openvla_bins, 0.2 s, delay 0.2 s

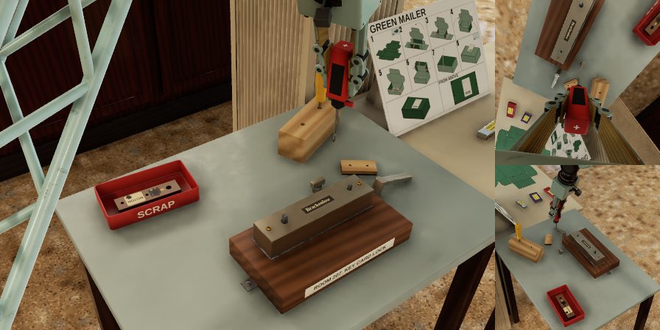R 181 -167 1012, 16 59 79, -82 -37 44, 41. Base. Camera 778, 0 -78 -63

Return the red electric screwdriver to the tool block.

116 109 153 128 128 128 46 128 128 128
